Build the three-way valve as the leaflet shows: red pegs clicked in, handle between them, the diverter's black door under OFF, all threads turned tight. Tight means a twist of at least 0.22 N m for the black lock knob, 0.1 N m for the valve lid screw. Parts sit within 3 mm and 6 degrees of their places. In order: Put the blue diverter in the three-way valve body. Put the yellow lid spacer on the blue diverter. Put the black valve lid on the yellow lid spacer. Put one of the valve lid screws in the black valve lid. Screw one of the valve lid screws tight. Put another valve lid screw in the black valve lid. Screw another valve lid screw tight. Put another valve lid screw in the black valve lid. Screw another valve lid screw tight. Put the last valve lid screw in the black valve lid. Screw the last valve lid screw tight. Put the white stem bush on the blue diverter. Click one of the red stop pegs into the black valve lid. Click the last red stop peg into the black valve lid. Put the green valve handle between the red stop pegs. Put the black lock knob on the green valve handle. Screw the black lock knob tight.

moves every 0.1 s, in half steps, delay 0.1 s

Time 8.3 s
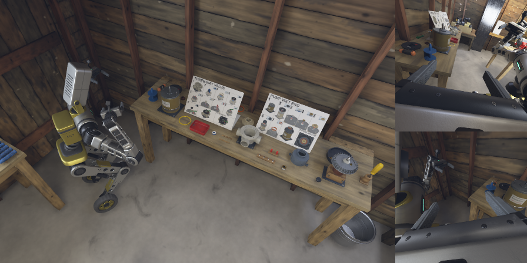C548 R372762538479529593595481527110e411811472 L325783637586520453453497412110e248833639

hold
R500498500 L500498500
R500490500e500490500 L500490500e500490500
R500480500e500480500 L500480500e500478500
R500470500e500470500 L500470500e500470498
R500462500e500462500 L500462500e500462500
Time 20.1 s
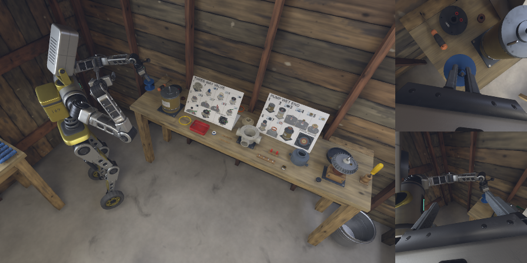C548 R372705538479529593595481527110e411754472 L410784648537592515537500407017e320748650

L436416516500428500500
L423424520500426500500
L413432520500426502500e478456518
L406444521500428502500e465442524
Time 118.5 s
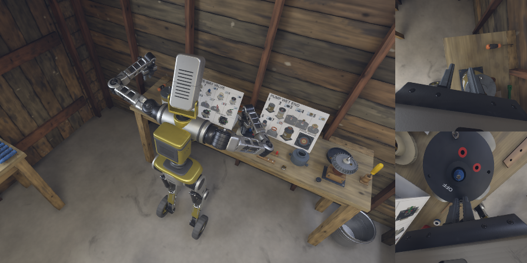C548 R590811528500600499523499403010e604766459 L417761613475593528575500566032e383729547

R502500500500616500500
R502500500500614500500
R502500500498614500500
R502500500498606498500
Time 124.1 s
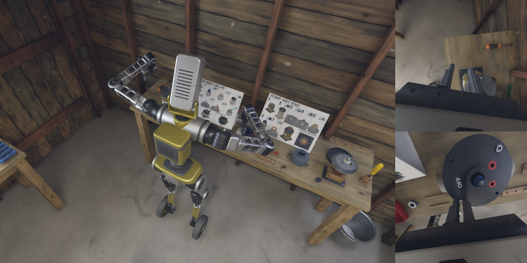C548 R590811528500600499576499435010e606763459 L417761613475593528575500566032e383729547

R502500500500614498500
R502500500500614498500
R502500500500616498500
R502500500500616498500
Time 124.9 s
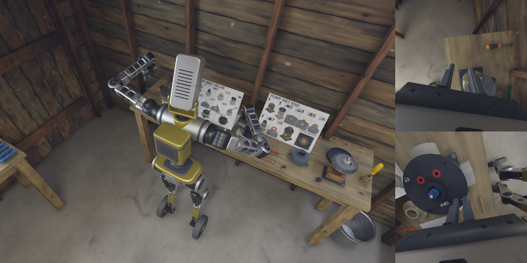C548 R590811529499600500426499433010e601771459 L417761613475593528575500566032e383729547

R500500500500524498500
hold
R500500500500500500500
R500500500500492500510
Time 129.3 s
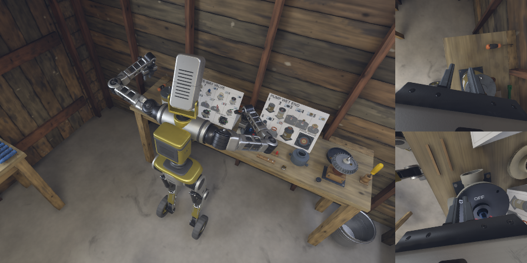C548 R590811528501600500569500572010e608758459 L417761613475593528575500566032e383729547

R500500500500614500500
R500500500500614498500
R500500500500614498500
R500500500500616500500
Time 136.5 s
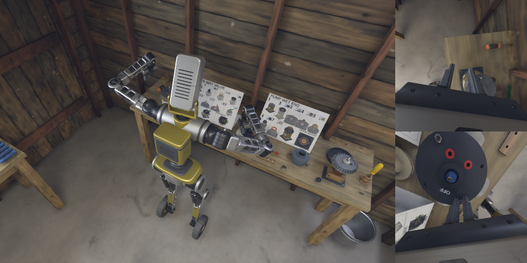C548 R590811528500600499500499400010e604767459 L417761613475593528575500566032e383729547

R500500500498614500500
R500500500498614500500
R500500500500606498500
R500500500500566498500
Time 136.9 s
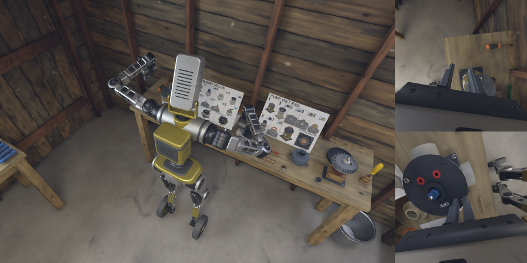C548 R590811528500600499426499433010e602771459 L417761613475593528575500566032e383729547

R500500500500524500500
hold
hold
R500500500500506500500
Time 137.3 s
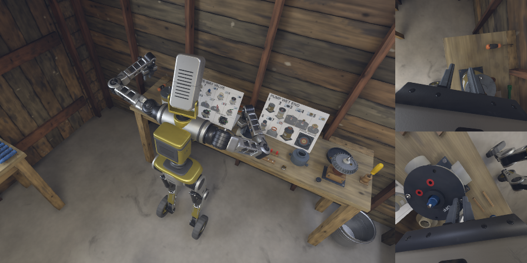C548 R590811528500600500419499441010e601771459 L417761613475593528575500566032e383729547

R500500500500510500500
R500500500500512500500
R500500500500514500500
R500500502500514500500
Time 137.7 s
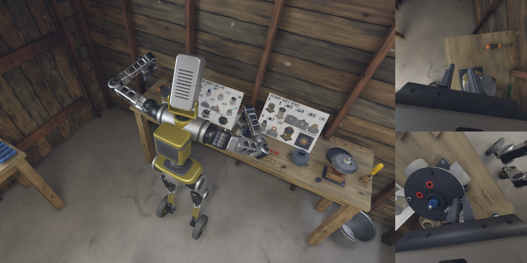C548 R590811528500600500414499448010e601772459 L417761613475593528575500566032e383729547

R500500502500514500500
R500500502500514500500
R500500500500512500500
hold
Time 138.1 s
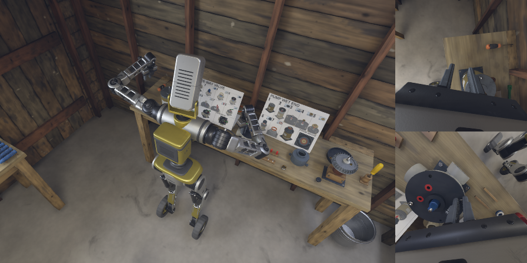C548 R590811528499600499410499457010e600772459 L417761613475593528575500566032e383729547

hold
R500500500500502500510
R500500500500502500508
hold
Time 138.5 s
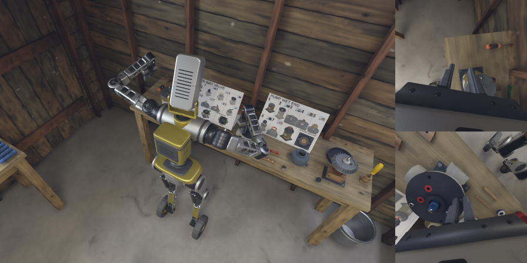C548 R590811528500600499409499458018e600773459 L417761613475593528575500566032e383729547

hold
R500498500
R500480500500498500500
R507458495500494500505
R530450473500486500500
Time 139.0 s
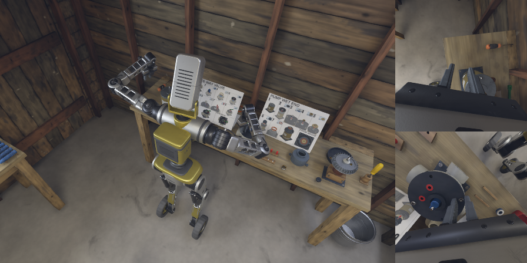C548 R591807528500600499410499456023e601771459 L417761613475593528575500566032e383729547

R557454448500478500500e535452444
R576474429500472500500e538442416
R584496420500470500500e526448405
R587514417500470500500
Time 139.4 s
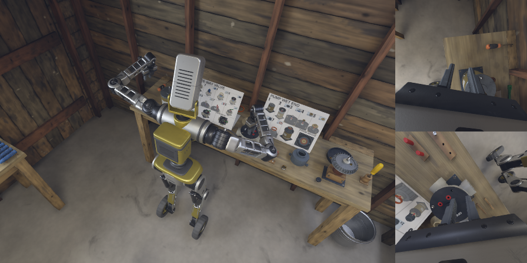C548 R606801514500600500420500440023e608760443 L417761613475593528575500566032e383729547

R589526419500470500500
R586538421500470500500
R582548424500470500500
R574560432500470500500
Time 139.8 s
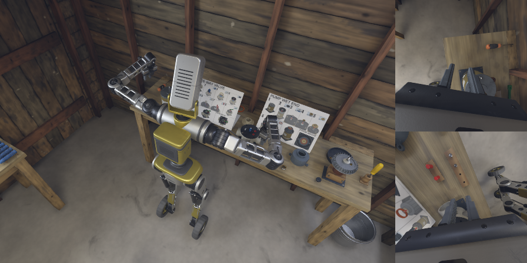C548 R624809496499600500436499423023e608752426 L417761613475593528575500566032e383728546

R562570442500470498500
R540572463500478498500
R518564481500486500500
R505548495500492500500
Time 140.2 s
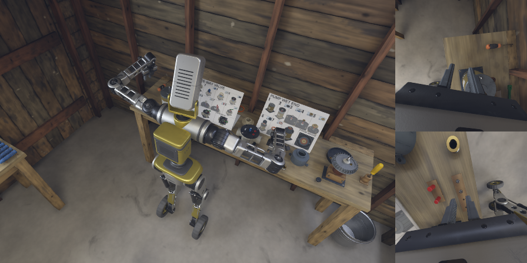C548 R633824488499600500450500414023e607752423 L417761613475593528575500566032e383728546

R502532500
R500516500
hold
hold
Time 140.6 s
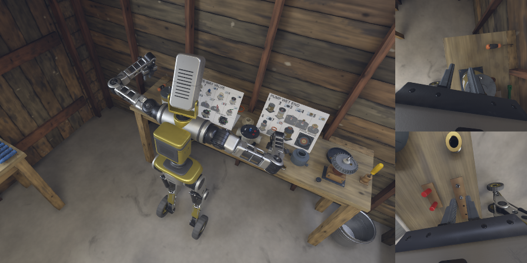C548 R633828488500600500451500413023e607754423 L417761613475593528575500566032e383728546

hold
hold
R500514500
R500526500
R498526500
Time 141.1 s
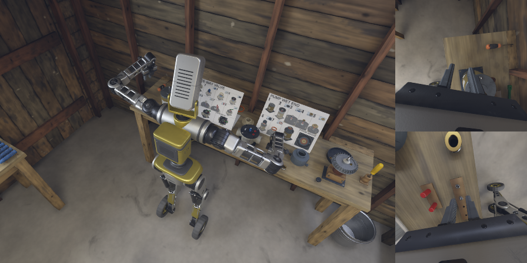C548 R633831488500600500451500413023e606755424 L417761613475593528575500566032e383728546

R500518500
R500510500
hold
hold
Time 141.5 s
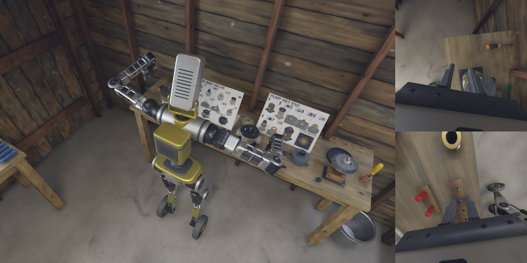C548 R633834487500600500451500413023e606756425 L417761613475593528575500566032e383728546

R500498500500500498478
hold
R500500500
hold
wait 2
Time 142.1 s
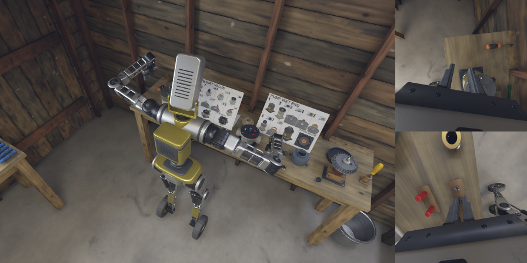C548 R633833487501600500451500413010e606756424 L417761613475593528575500566032e383728546

R500480502500498500500
R500460502500488500500
R500454502500458500500
R497460504500428502500
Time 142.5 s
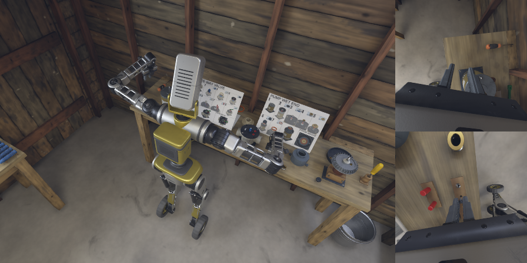C548 R633827488501600500464500407010e607753423 L417761613475593528575500566032e383728546

R492462509500410502500
R490462512500402500500
R487464516500398500500
R484466519500396500500
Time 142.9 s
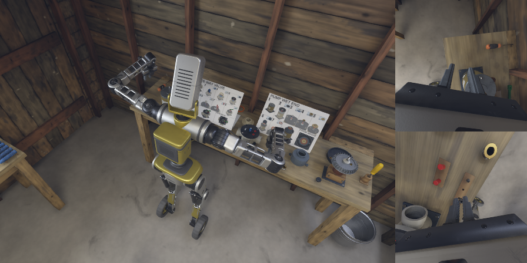C548 R631818490500600500534500406010e608750423 L417761613475593528575500566032e383728546

R481468523500396500500
R479470523500396500500
R479474525500396500500
R479476527500398502500
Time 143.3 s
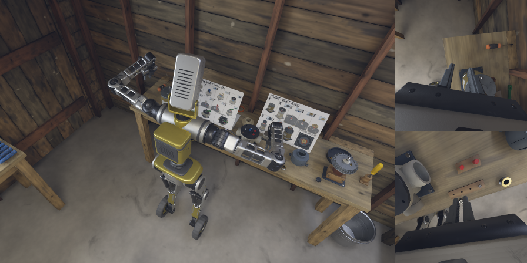C548 R627812495500600500591500457010e608750426 L417761613475593528575500566032e383728546

R478476528500398502500
R476476528500398500500
R476480528500396500500
R476480528500396500500
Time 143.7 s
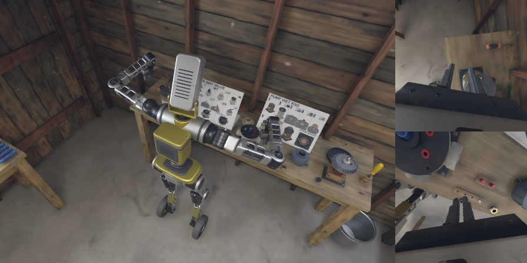C548 R622807501500600500594500533010e609752431 L417761613475593528575500566032e383728546

R476482530500398500500
R474484530500398500500
R474486532500396500500
R474486532500396502500
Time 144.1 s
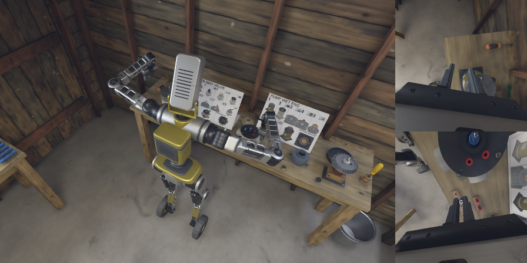C548 R616803508500600500544500590010e610753437 L417761613475593528575500566032e383728546

R474488532500398502500
R474492532502398500500
R474496532502398500500
R474502530500402500500
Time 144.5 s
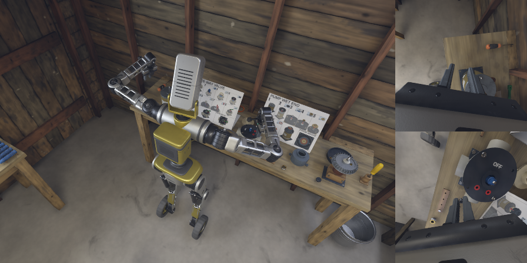C548 R611801515500600500469500595010e610754443 L417761613475593528575500566032e383728546

R481512523500420500500
R489522514500444500500
R497526506500470500500
R498528502
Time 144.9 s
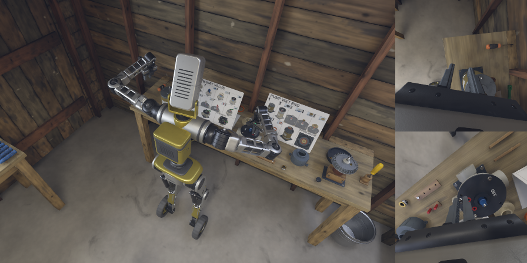C548 R608805519500600499431500572010e610756447 L417761613475593528575500566032e383728546

hold
R500506500
hold
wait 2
R498504498
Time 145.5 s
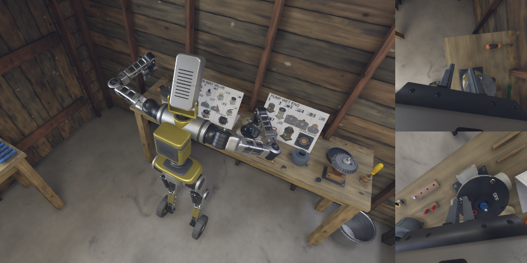C548 R608808519500600500431500572010e610756447 L417761613475593528575500566032e383728546

R498510498
R500514498
R502514498
R502510498
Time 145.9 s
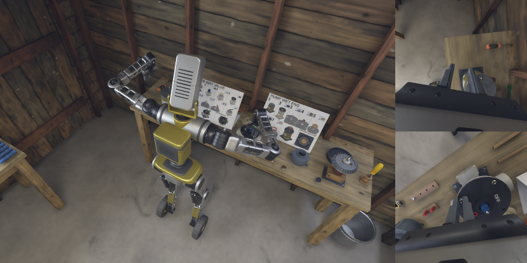C548 R608810518500600500431500572010e609757446 L417761613475593528575500566032e383728546

hold
hold
R500502498500546500500
R500502498500592500500
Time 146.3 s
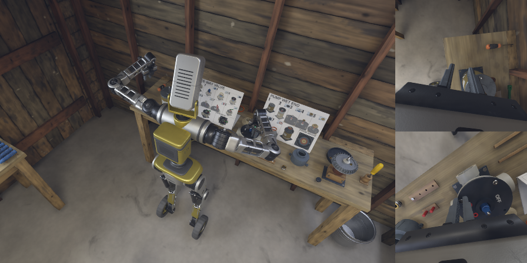C548 R608810518500600500441500581009e609757446 L417761613475593528575500566032e383728546

R500502498500610500500
R500502498500612500500
R500502498500614502500
R500502498500614502500
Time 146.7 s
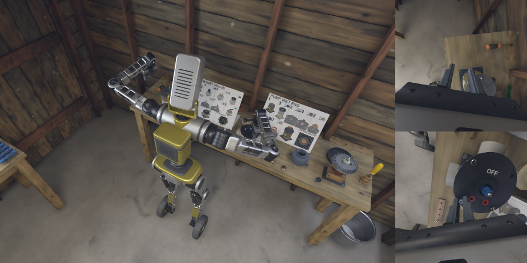C548 R608810519500600501520499598009e608759446 L417761613475593528575500566032e383728546

R500502498498612500500
R501504496498612500500
R501502496500612500500
R499502496500614500500
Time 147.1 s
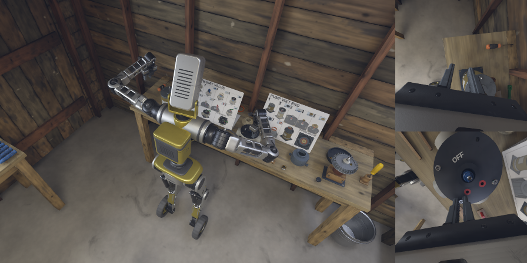C548 R608810519500600501586499551009e607762446 L417761613475593528575500566032e383728546

R499504496498614502500
R499504496498612502500
R499504496498612502500
R499504496500612502500
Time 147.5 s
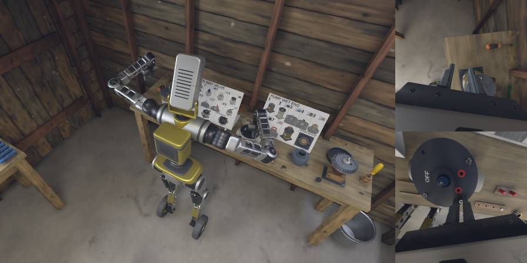C548 R608810519500600501595500469009e606764446 L417761613475593528575500566032e383728546

R499504496500614502500e489524502
R499504496498614502500
R499504496498612502500
R499504496498612502500e493510503
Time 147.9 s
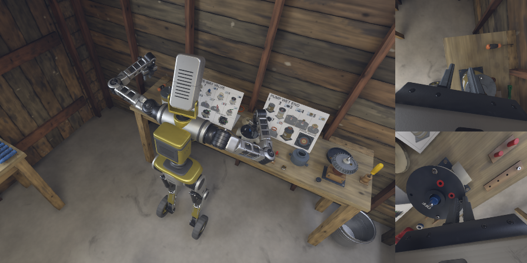C548 R608810519501600501531501405009e604769447 L417761613475593528575500566032e383729547

R499504496498612502500
R498504498498612502500e498504502
R498504498500614502500e502496498
R498504498500614500500
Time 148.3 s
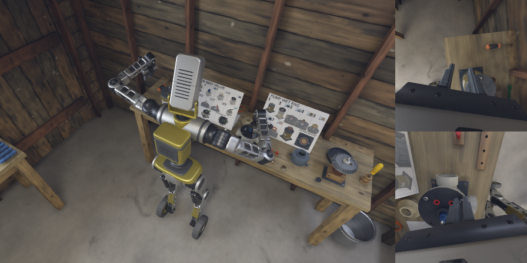C548 R608810518501600501458501409009e604769447 L417761613475593528575500566032e383729547

R498504498498612500500
R498504498500604502500
R498504498500566502500
hold
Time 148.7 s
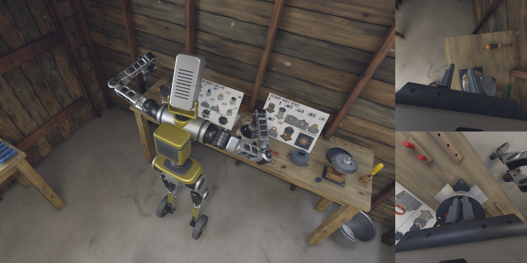C548 R608810518501600501410501457009e602772448 L417761613475593528575500566032e383729547

hold
hold
R500500500500500500500
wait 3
R500500498498452500510
R498502498498406500508
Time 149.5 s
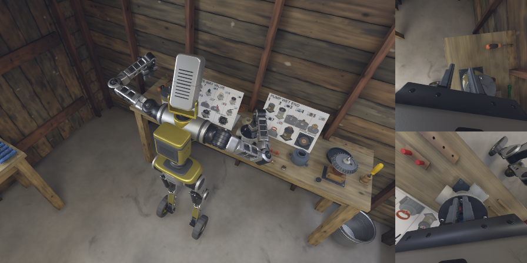C548 R608810518501600500411501454009e602771448 L417761613475593528575500566032e383729547

R498502498500388500500
R500498500500386500500
R500498502500384500500
R500500502500386500500
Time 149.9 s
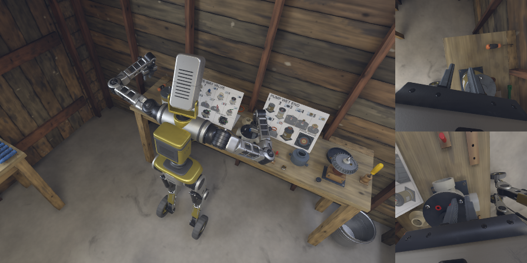C548 R608810518501600500475500403017e605767447 L417761613475593528575500566032e383729547

R502500500500386500500
R500500500500386500500
R500500500500386500500
R500500500500384500500
